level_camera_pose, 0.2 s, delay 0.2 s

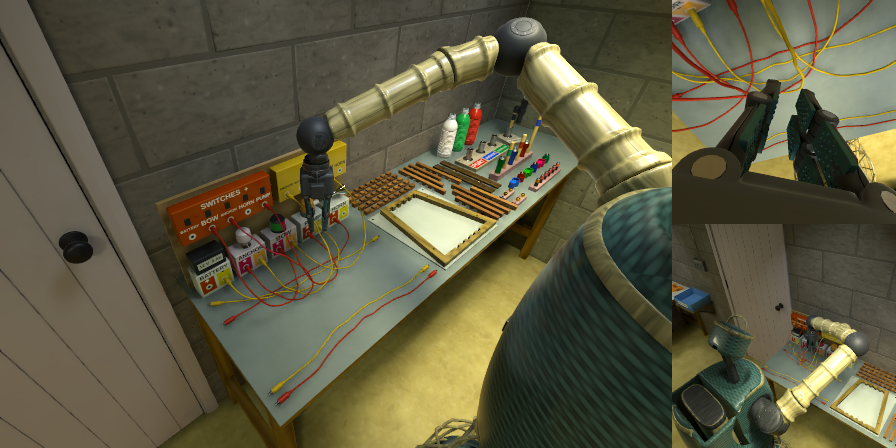R -44 558 705, 0 100 -9, 100 1 7, 20. Camera 762, 0 63 78, 100 -1 0
R489640426500600491600501507020

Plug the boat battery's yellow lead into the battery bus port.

R515644442498600492596500472020
